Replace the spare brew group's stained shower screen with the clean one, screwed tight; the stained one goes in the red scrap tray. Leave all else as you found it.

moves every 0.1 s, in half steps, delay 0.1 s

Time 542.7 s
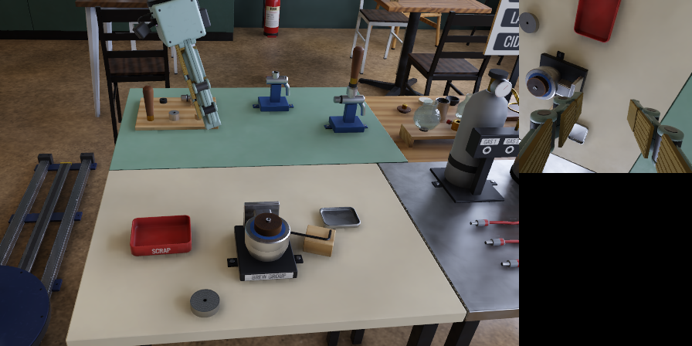C533 R481618480529595491477516596069e387441489

R528506446517568494500
R529506448519568493500
R526506447519570493500
R528506446519570493500
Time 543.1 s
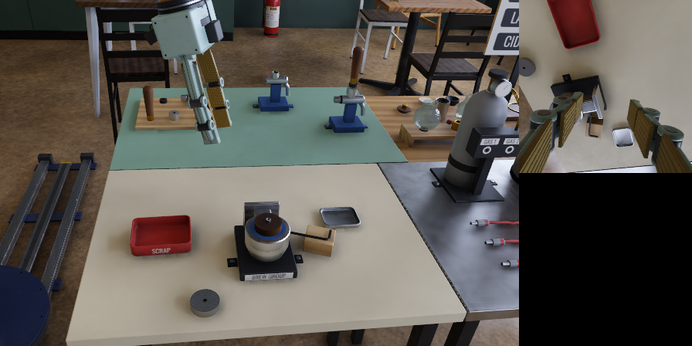C533 R487619468527596491531500595069e392445483

R528508446519568493500
R526506447519568493500
R527508448521568493500
R529508448520568491500
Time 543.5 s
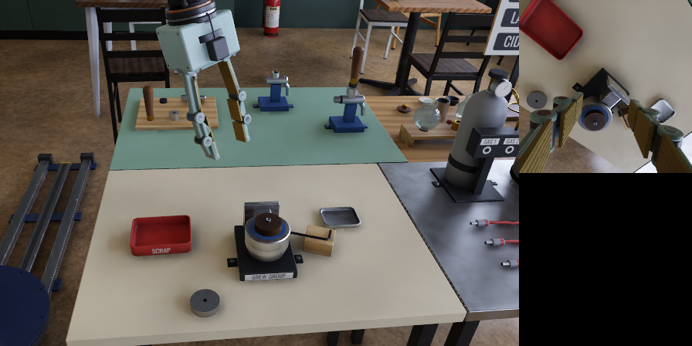C533 R493621457526596492575485565069e396448475

R525506449518564492500
R521504457515556495500
R517504469511542496500
R512502479507526495500
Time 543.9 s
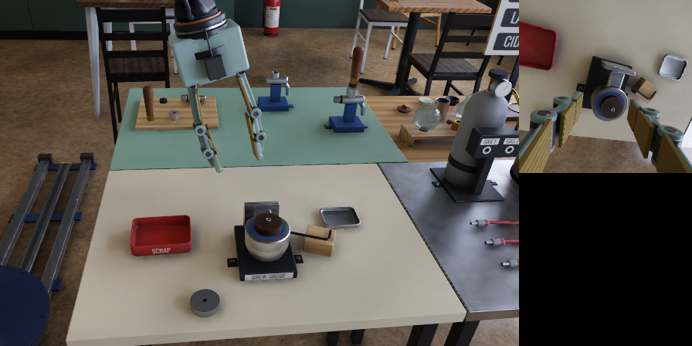C533 R498622446526596494595476522069e400452468

R506500487503514497500
hold
hold
hold
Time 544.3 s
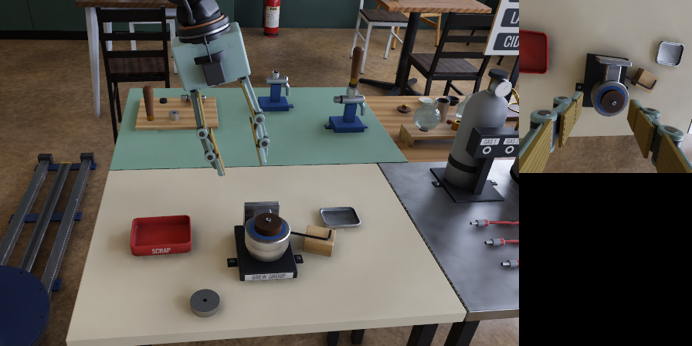C533 R499623444527596494596474512069e400453466

R502502499500500500460
R509512497501500504460
R519524493501500510460
R535544490504500518460
